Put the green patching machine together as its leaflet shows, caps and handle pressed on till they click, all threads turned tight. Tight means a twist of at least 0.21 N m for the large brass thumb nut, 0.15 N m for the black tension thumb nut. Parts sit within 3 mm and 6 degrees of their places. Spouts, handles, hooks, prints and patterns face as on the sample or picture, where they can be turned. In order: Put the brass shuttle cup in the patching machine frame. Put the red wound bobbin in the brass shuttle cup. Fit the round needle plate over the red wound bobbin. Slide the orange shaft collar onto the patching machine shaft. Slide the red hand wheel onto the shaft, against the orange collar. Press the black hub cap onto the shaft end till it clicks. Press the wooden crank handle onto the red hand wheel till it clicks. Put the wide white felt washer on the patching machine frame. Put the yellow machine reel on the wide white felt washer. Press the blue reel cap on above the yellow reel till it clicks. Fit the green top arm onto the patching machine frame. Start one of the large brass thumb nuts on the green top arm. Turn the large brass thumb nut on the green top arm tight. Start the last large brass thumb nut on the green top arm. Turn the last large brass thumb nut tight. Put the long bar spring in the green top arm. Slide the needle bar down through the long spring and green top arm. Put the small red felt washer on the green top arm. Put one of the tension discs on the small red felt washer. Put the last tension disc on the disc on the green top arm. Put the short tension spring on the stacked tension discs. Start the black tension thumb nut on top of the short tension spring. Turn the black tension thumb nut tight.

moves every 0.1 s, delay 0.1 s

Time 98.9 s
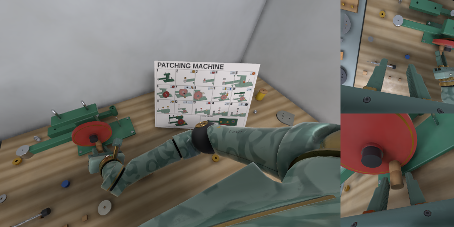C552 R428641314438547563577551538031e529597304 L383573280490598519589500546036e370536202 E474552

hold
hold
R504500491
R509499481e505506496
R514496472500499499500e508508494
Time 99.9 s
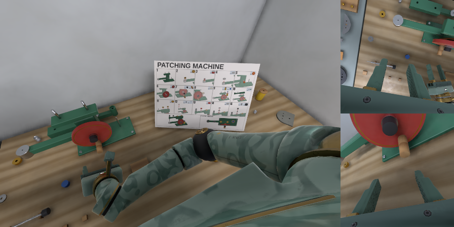C552 R431636293443562554581532550064e526599300 L383573280490598519589500546036e370536202 E474552

R478492469497482476500e463481494
R486495467496481477500e469484492
R502499466495479478500e482490495
R518504466495478479500e494496500
R529507470494477480500
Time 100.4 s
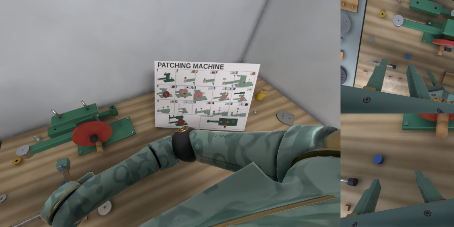C552 R428634276458585531564504577064e513592297 L384573280491598519589500546036e370536202 E474552

R534510474493476481500
R534512478492478484500
R532514482493481487500
R523515488495488492500
R514514494498495496500
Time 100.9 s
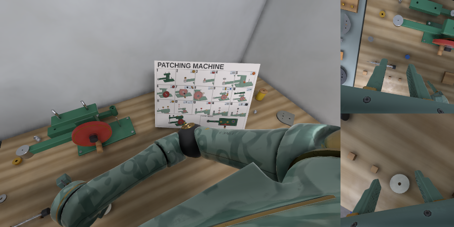C552 R443641265475596509533500595064e518594301 L383573280491598519589500546036e370536202 E474552

R507509498499499498500
hold
hold
hold
R500504499
R501509499
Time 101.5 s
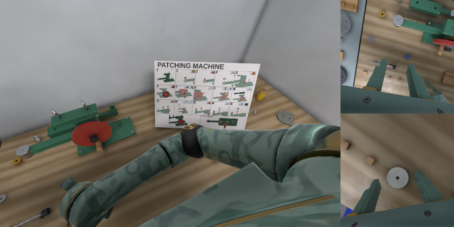C552 R445643265476597508532500595064e519595300 L384573280490598519589500546036e370536202 E474552

R501511499
R501511500
R500509500
R500507500
hold
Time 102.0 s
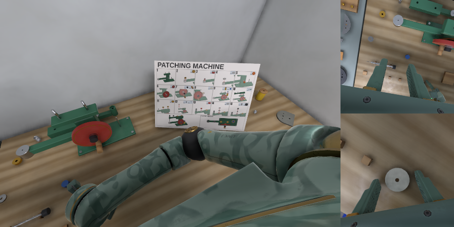C552 R445649265476597508532500595064e520596299 L384573280490598519589500546036e370536202 E474552

hold
hold
R501500500500500500460
R501500500500500500460
R500500499500500500460
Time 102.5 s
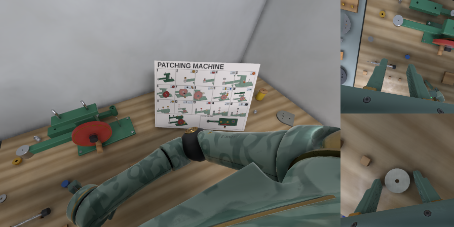C552 R445649265476597508532500595043e521596299 L384573280490598519589500546036e370536202 E474552

R500500499500500500490
R500500499500500500490
R500500499500500500490
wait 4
R501489501
R502478504
R503468515500498500500
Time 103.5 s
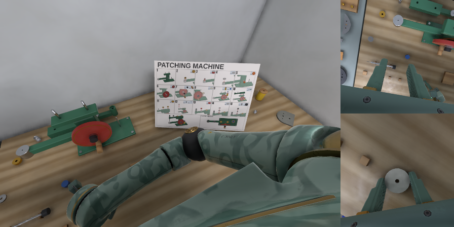C552 R446646265476597508532500595043e521595301 L384573280491598519589500546036e370536202 E474552

R504463526500497500500
R505460536500494499500
R504460542500492499500
R502461545500491499500
R502463548500491499500
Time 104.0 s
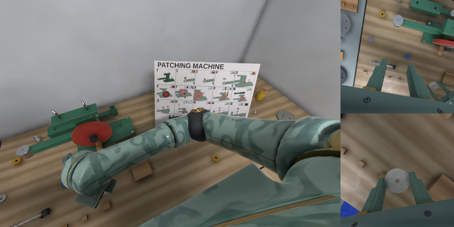C552 R447627282476597505522500597043e524584315 L384573280491598519589500546036e370536202 E474552

R502467550501491500500
R501470551501491500500
R500473553500491500500
R500476554500491500500
R499480556500491500500
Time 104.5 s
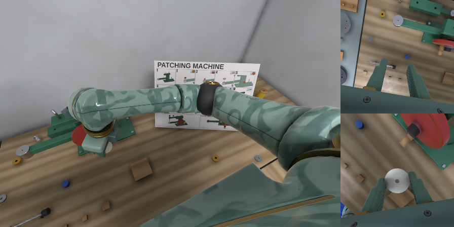C552 R448610309476597501505500600043e530573326 L384573280490598519589500546036e370536202 E474552

R498486558501491500500e502490506
R496496558501491500500e497496501
R494507555501491501500
R492522547501492501500
R491535536501492501500
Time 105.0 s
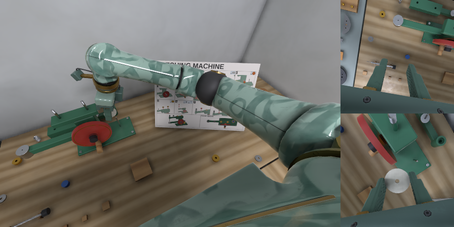C552 R445608338476597496488501599043e528570326 L384573280490598519589500546036e370536202 E474552

R492540523502494501500
R493538511502496500500
R495531503
R496522500
R498512499
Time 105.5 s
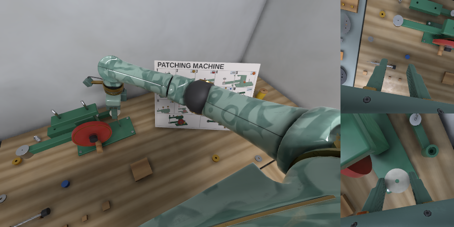C552 R441626347476597495480500598043e521574321 L384573280490598519589500546036e370536202 E474552

R499504499
hold
hold
hold
R500501499
R500502498500500501500
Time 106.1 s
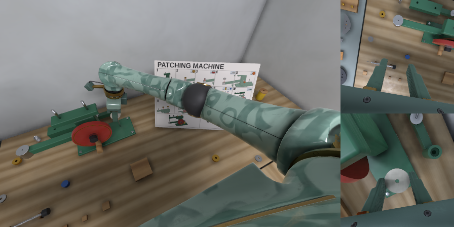C552 R440628347476597496480499598043e521574320 L384573280490598519589500546036e370536202 E474552

R500503497
R500503498499500500500
R500503498499500500500
R500504499
R501505500
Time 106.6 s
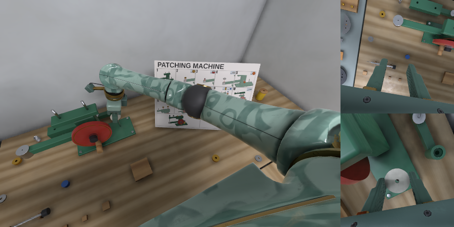C552 R440630346475597495480500598043e521575320 L384573280491598519589500546036e370536202 E474552

R501505500
R501505500
R500504499
R500502499
hold
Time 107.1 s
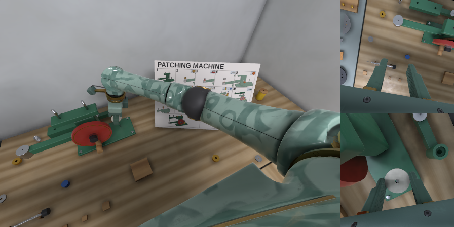C552 R440632346475597495480500598043e521576319 L384573280490598519589500546036e370536202 E474552

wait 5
R501499499
hold
hold
hold
R501505499
R501511499
R501516499
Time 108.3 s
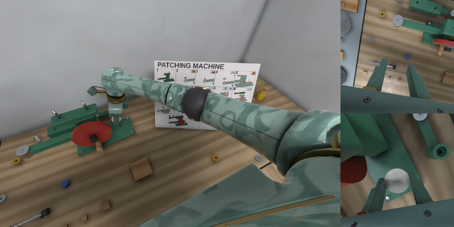C552 R440634346475597495481500598043e521577318 L384573280490598519589500546036e370536202 E474552

R501519499
R501520499
R501520499
R501517499
R501514499
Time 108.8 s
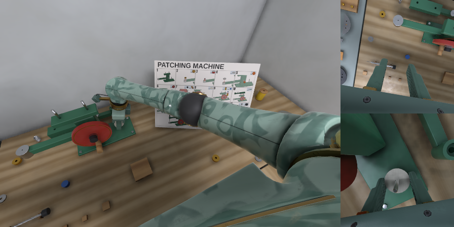C552 R440644346475597495481500598043e518579315 L384573280490598519589500546036e370536202 E474552

R501510499
R501507499500500500510
R501504499
hold
hold
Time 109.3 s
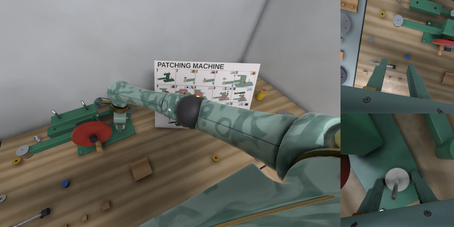C552 R440647346475597495481500598053e517579314 L384573280490598519589500546036e370536202 E474552

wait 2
R501490499
R501477499
R500460500
R501450501500500500507
R508446510
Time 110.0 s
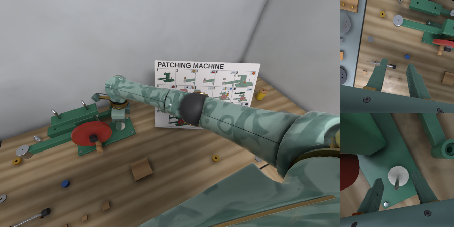C552 R441636346475597495481500598053e521577319 L384573280491598519589500546036e370536202 E474552

R517447519
R526448524e522477522
R532450524
R537452522
R540454521
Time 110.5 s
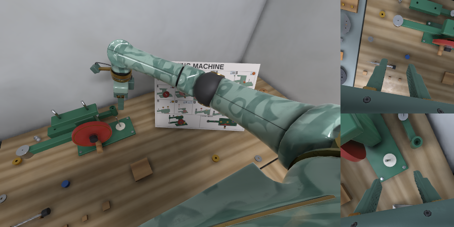C552 R452609356475597496481499598060e534567329 L383573280491598519589500546036e370536202 E474552

R542456520499502499500
R544457520499505499500
R546459520500508499500
R548461519500510499500
R550462518500513498500
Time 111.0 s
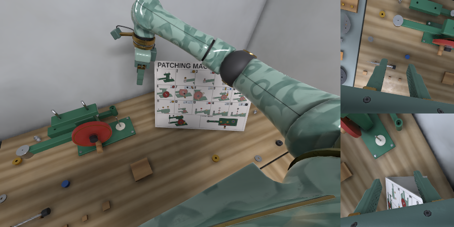C552 R475587367475597498489499599060e552556336 L383573280491598519589500546036e370536202 E474552

R551464518501515498500
R552465519501516499500
R553468518501516499500
R554469517501516499500
R555471517501516499500
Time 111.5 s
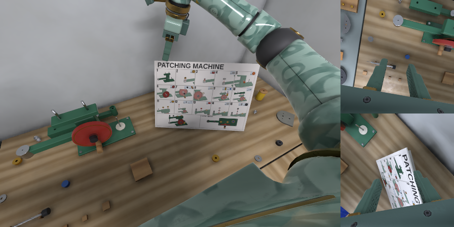C552 R502569377478597506516497599060e572544337 L383573280491598519589500546036e370536202 E474552

R555472517501516500500
R556474517501515500500e529487491
R557476516501515500500e527489490
R558478516501516500500e526489489
R559480516502516501500e525489489
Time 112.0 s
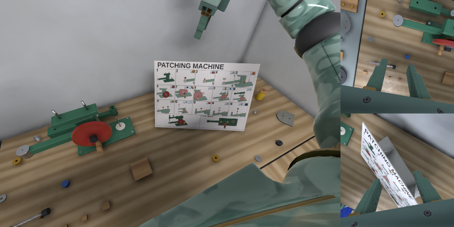C552 R531556387480597514544496590060e588537332 L383573280491598519589500546036e370536202 E474552

R559482515502516501500e522492489
R559484515502516501500
R560486515502516501500
R561490514503515501500
R561492514503515501500
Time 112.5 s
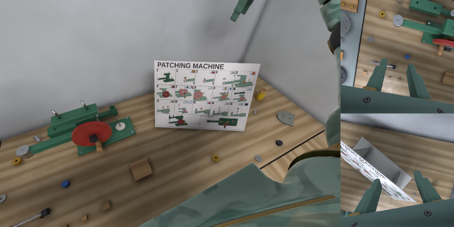C552 R563547396483596523568495573060e598533326 L383573280490598519589500546036e370536202 E474552

R562495513503515502500
R562499512503516502500
R562504511503516502500
R562508509503515503500
R561514507503515503500
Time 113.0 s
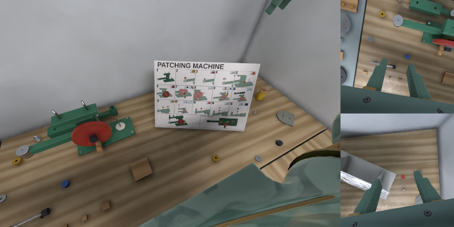C552 R595547403486594531586496551060e603532323 L384573280491598519589500546036e370536202 E474552

R560520506503515503500
R556527504503515503500
R552534501503514502500
R546542497503511502500
R539547493503509501500
